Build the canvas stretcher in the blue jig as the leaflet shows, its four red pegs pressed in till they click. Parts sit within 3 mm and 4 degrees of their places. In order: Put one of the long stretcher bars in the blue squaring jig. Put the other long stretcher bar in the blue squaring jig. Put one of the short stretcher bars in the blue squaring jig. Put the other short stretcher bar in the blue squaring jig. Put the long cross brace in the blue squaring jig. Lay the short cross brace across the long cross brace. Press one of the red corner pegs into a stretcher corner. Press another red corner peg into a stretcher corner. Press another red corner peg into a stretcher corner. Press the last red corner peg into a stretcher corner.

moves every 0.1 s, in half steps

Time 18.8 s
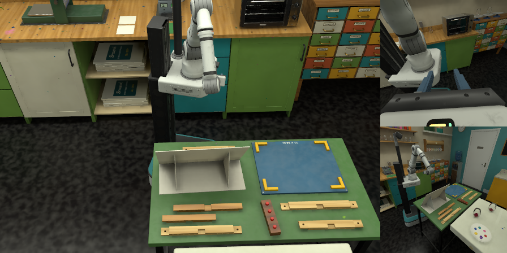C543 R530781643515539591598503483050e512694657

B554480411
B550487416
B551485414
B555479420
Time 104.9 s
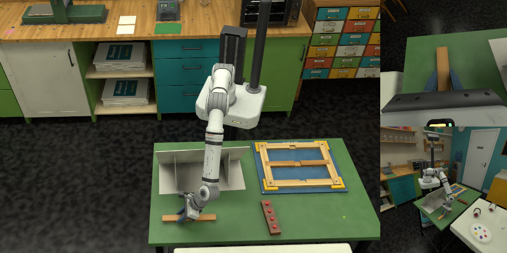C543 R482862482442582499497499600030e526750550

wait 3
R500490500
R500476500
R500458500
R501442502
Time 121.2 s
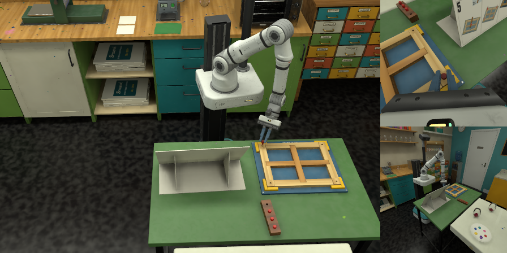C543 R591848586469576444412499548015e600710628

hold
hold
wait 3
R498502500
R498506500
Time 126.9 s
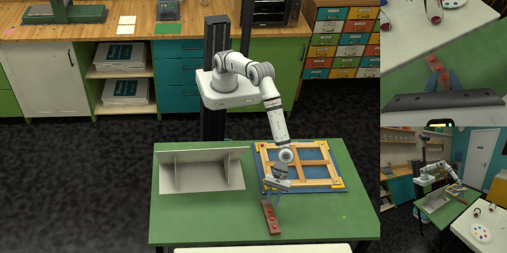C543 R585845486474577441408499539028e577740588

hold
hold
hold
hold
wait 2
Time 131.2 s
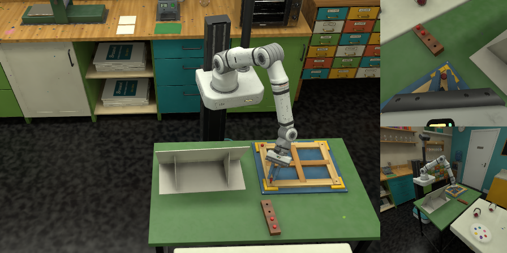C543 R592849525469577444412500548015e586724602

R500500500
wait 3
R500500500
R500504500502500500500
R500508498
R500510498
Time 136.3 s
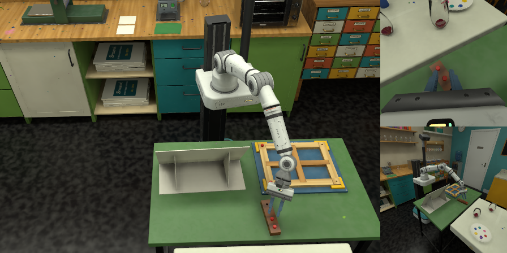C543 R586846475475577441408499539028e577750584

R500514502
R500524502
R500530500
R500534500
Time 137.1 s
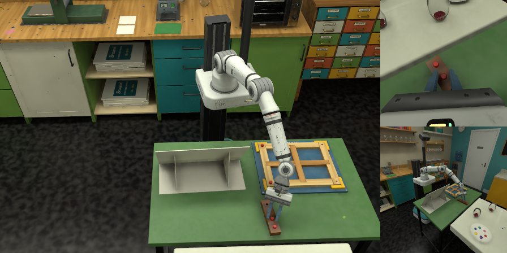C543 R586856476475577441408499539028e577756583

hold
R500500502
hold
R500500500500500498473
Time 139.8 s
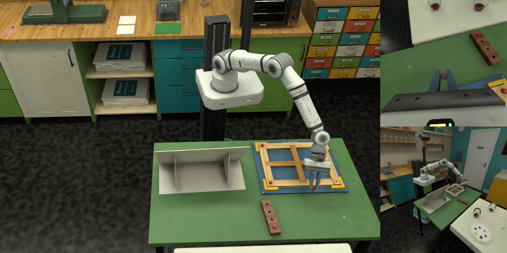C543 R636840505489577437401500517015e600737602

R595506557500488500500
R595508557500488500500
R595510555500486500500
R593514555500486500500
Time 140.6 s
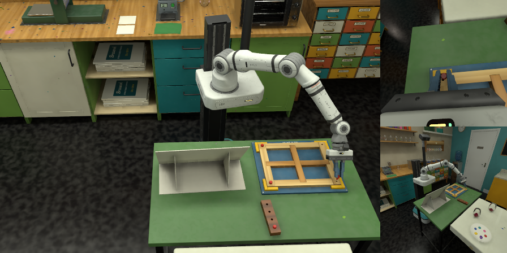C543 R673847526500577436400498498015e617745613

R505516503
hold
hold
hold
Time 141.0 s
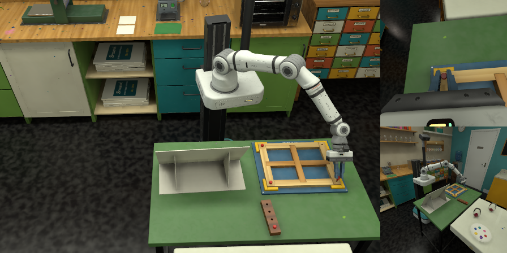C543 R674849527500577436400499498015e617747613

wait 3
R500500502
R498504501500498498500
R498506500
R498508500
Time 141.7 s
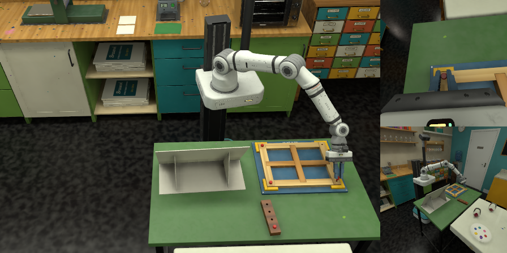C543 R673850527502577437400500497015e617747613

R500512500
R500512500
R500512500
R500510502
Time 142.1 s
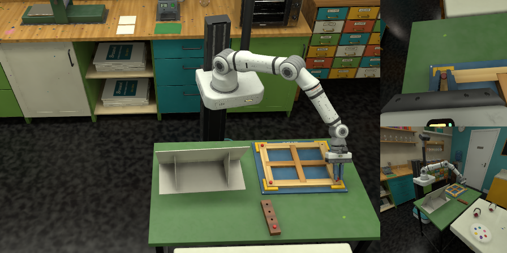C543 R673852526502577437400499497015e617748612

R500514502
R500516502500500500500
R500518500
R500516500
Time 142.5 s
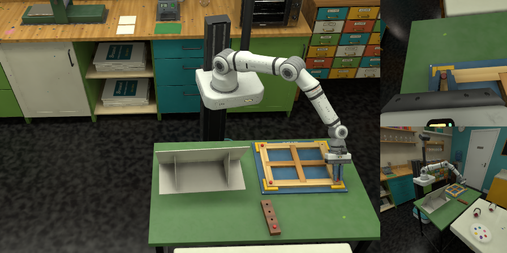C543 R673854527502577436400500497015e618750612

R500518500
R500522500
R500524500
hold
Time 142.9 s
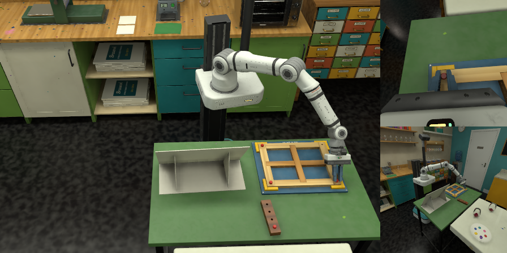C543 R673855527502577436400500497015e618751612

hold
R500508500502500500513
R500500500500500500500
hold
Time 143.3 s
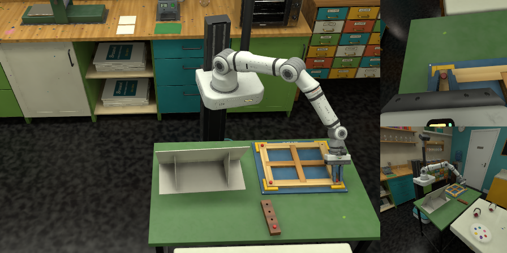C543 R673856527501577436400500497023e618751612

R500494500
hold
hold
hold
hold
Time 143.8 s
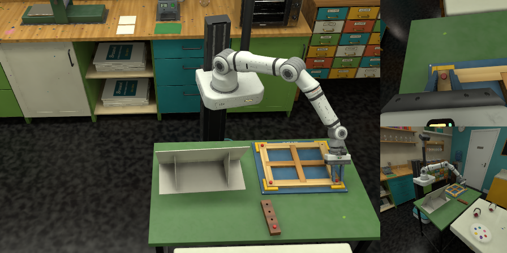C543 R673855527502577436400500497028e618750612

R500488502
R498474500
R487460493500502500500
R469454482500506500500
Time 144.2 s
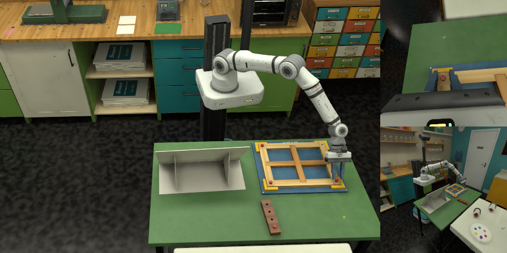C543 R673851526501576436400500497028e617747612

R447456464500510500500
R428464449500512500500
R416476440500512500500
R411484436500512500500
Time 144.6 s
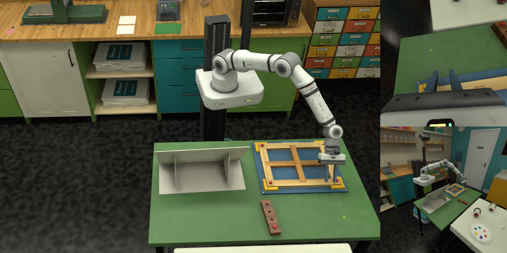C543 R657843515496576436400500506028e610741608

R411486436500512500500
R409490436500512500500
R409492436500512500500
R409494436500512500500
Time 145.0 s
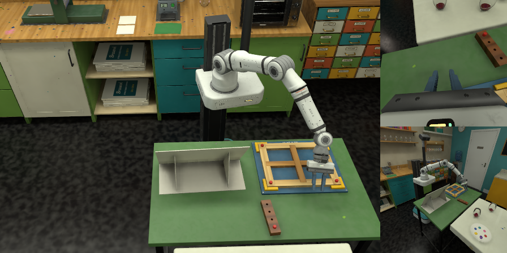C543 R641841503491577436401500513028e601740601

R409494436500512500500
R409496436500512500500
R409498436500512500500
R411500436500512500500
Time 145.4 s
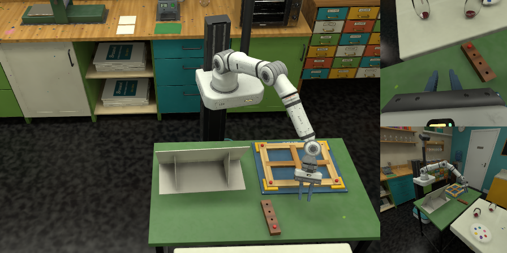C543 R619840488485577438403500523028e592743594

R411500436500512500500
R409500436500510502500
R409504436500512502500
R410508438500512500500
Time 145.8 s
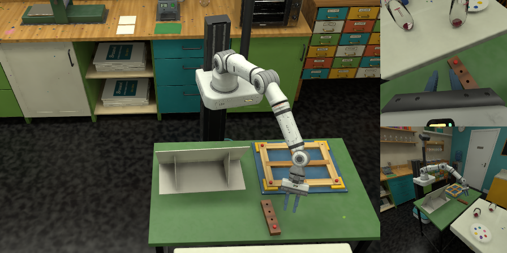C543 R603841476481577439405500530028e583749587

R418514442500512500500
R428518451500512500500
R453522467500510500500
R475522483
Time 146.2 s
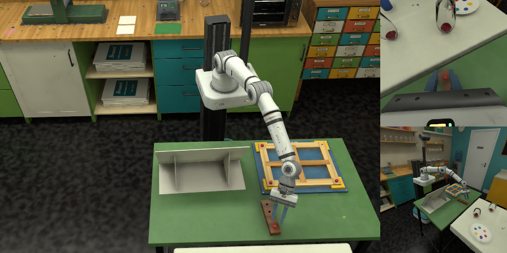C543 R588845466476578442408500538028e577760581

R493512494498502501500
hold
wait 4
R500500500
hold
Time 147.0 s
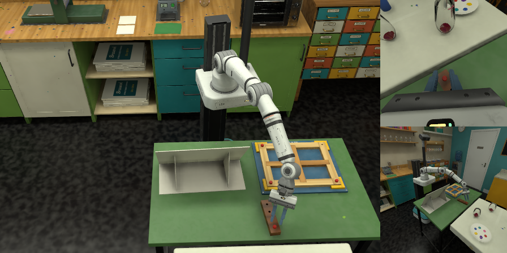C543 R588846465475577441408499539028e576762581

hold
R500506502
R500514502
R501524502
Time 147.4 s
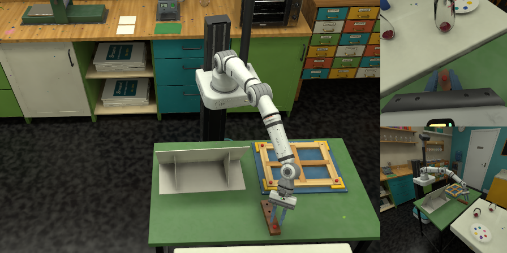C543 R588848466475577441408500539028e576763581

R502530500
R500532500
R500528500
R500522500
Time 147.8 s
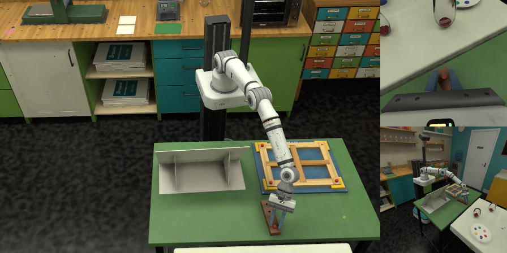C543 R588854466475577441408499539028e577768580

R500516502
hold
hold
R500500500
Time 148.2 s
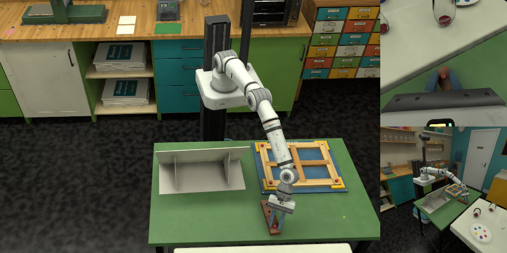C543 R588856466475577441408499539028e577769580

hold
R500500500500500498473
hold
R500498500500500500500
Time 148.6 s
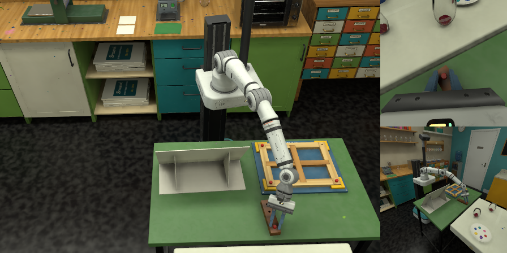C543 R588856466475577441408500539022e577769580

hold
hold
R500500502
hold
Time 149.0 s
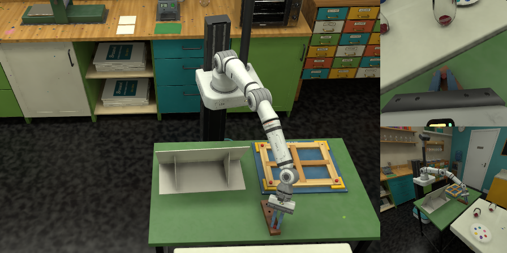C543 R588856466475577441408500539015e577769580

hold
hold
R500488500
R500474502
R504456507500498500500
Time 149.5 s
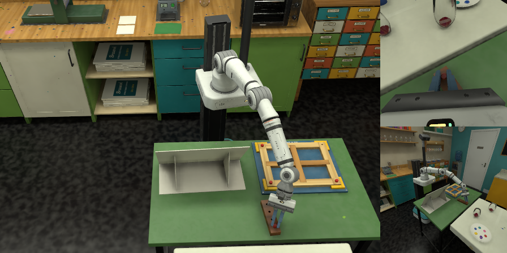C543 R588854466475577441408500539015e577767580

R512446517
R530450543500494500500
R547460568500492500500
R557472585502490500500
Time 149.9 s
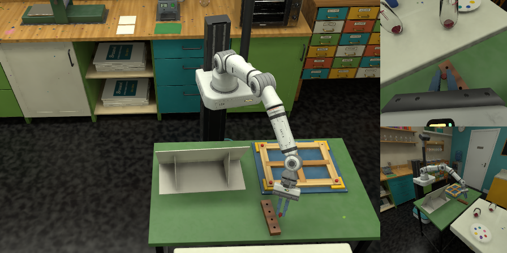C543 R593844474478577440406500535015e579751585

R560480589502492500500
R562488590502492500500
R564490590500492500500
R564492590500492500500
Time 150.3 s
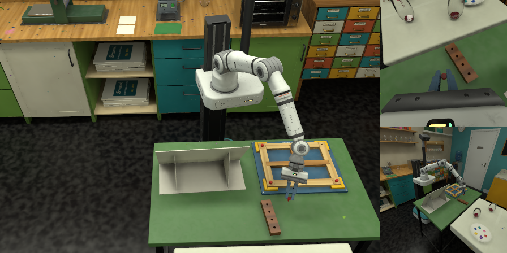C543 R608841494482577438404500528015e585737594

R563494592500492500500
R563496592502492500500
R563496592502492500500
R562498590502492500500
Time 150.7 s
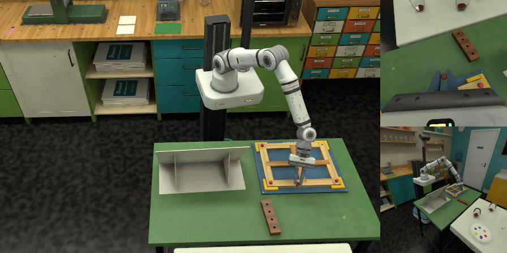C543 R621840513485577438403499522015e593728603

R562500590500492500500
R564498590500492500500
R563500592500492500500
R561500592502492500500
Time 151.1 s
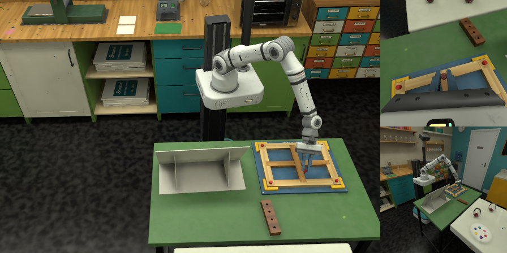C543 R634840532489577437401499517015e600723613

R561502592502492500500
R564500590500492500500
R564502590500492500500
R564504590500492500500
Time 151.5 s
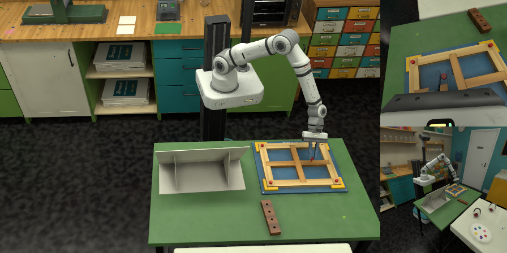C543 R645840549492577436401499512015e607720623

R564504590502492499500
R561504592502492500500
R562506590500492500500
R564512590500492500500
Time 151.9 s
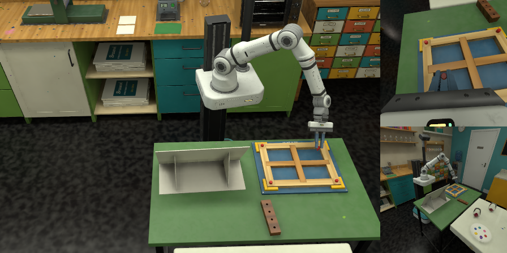C543 R660841570496577436400499505015e614719634

R562516590500490500500
R556520582500490500500
R548526570500492500500
R532530545502494500500
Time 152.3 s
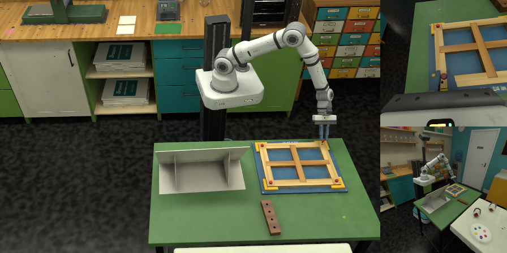C543 R671846586500577436400499499015e621723643

R517526521502496499500
R505516505
R501504502500498500500
hold
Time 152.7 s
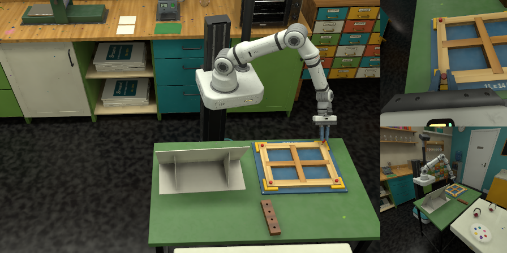C543 R672849588501577436400499498015e624725644

hold
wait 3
R498502500
R499506498
R499510498
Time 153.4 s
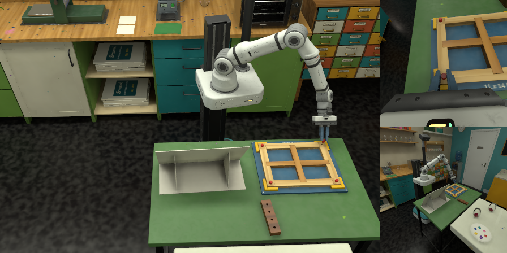C543 R672849588501577436400499497015e624725644

R500510498498500500500
R500510500
R500512502
R500512500
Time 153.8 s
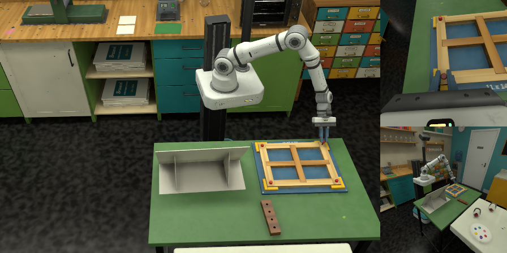C543 R672851587501577436400499497015e625727644

R500512500
R500512500
R500514500
R500514500
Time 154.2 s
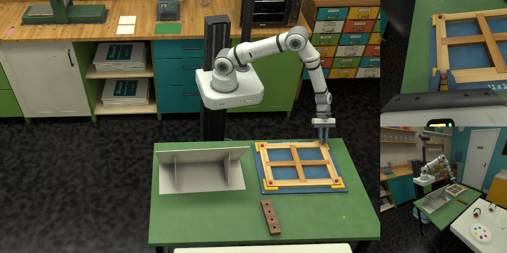C543 R672853587501576436400499497015e626728644

R500516500
R500520500
R500522500
R500518498
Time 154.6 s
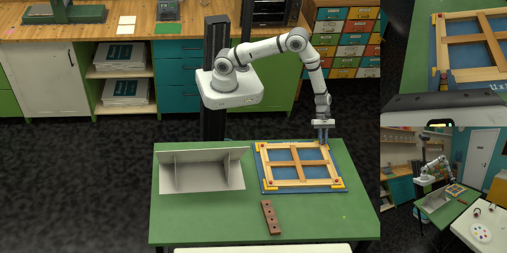C543 R672855587501576435400499498015e627730643

hold
R500516498
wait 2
R500508500502500500513
R500500500500500500500
hold
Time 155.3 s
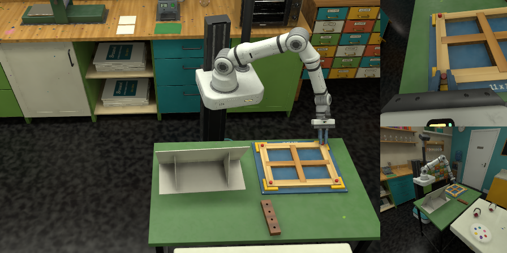C543 R672855588501576435400499498015e627730644

hold
hold
R500498500
hold
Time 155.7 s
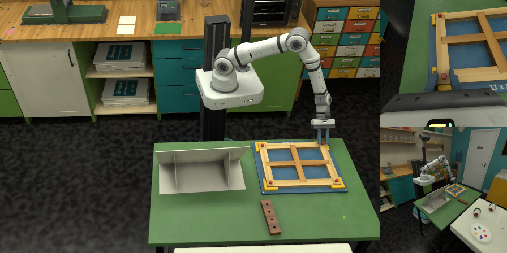C543 R672855587501576435400499497028e627730644

hold
hold
R500488500
R498474500500502500540
R485456494500506500540
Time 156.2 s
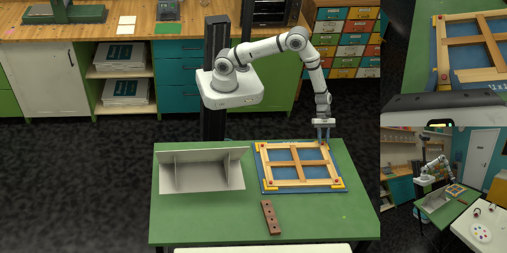C543 R672852587501576435400499498028e625728644

R466448487500510500540
R440446477500514500540
R416452466500520500535
R401462459500522500500
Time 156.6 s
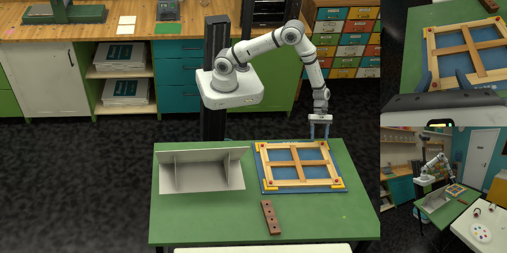C543 R661842583495576435400500508063e618718642

R395468457500522500500
R393474457500520500500
R393476457500520502500
R393478457500520502500
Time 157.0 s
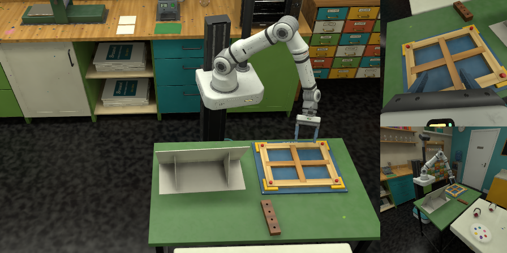C543 R639836574485576437402500522080e607711637

R393478459500520500500
R393480459500520500500
R393482459500522500500
R393482457500522502500
